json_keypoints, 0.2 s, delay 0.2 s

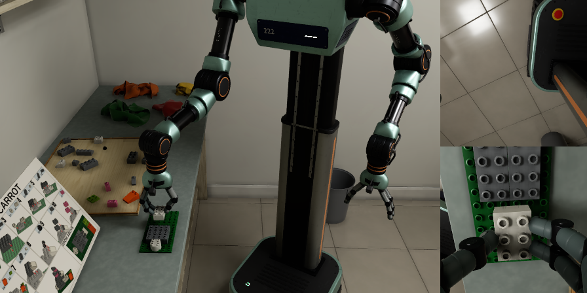R 531 -228 870, 1 -3 -100, 51 -86 3, 25, tips 0 -21 145, 12 21 147, -12 21 147. L 67 302 787, 0 0 -100, 0 -100 0, 126, tips 0 75 145, 12 -74 147, -12 -74 147. Base. Camera 1317 514 1681, -73 -48 -49, -54 84 -2
{"right": {"points": [529.3, -224.2, 990.3, 519.4, -208.5, 869.6, 542.7, -247.3, 871.2], "thumb": [0.0, -21.4, 145.0], "index": [11.5, 21.0, 146.5], "middle": [-11.5, 21.0, 146.6]}, "left": {"points": [67.2, 302.1, 906.7, 66.4, 228.8, 786.9, 66.8, 374.9, 786.6], "thumb": [0.0, 75.1, 145.4], "index": [11.5, -74.1, 146.5], "middle": [-11.5, -74.1, 146.5]}, "base": [0.0, 0.0, 0.000]}

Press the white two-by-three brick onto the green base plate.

{"right": {"points": [530.3, -223.2, 983.4, 524.3, -212.5, 863.1, 540.0, -239.0, 863.9], "thumb": [0.0, 4.3, 133.1], "index": [11.5, 0.1, 138.5], "middle": [-11.5, -0.8, 138.7]}, "left": {"points": [66.7, 301.1, 907.1, 66.0, 228.0, 787.1, 66.4, 374.1, 787.1]}, "base": [0.1, 0.1, 0.000]}
